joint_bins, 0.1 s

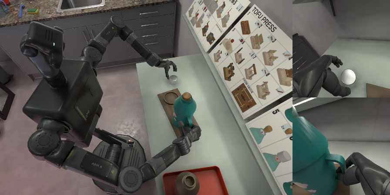R joints 64 11 -91 57 -72 20 -164, 552 112 896, -24 67 -71, 94 34 0, 0, tips 14 40 123, 23 47 124, 6 49 125, -10 41 61, -21 40 55. L joints 54 86 -88 107 24 -49 128, 412 510 904, 34 -17 -93, -45 -89 1, 74, tips 15 -2 125, 24 -91 126, 6 -91 125, -10 -41 67, -21 -39 60. Torso joints 386. Base. Camera 445 -368 1849, -15 56 -82, 98 17 -7

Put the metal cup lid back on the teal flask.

128 128 128 128 128 128 128 0 128 128 128 128 128 128 128 128 128 128 128 128 128 128 128 125 123 127 123 124 130 132 197 128 128 128 128 128 128 128 128 128 128 128 128 128 128 128 128 128 128 128
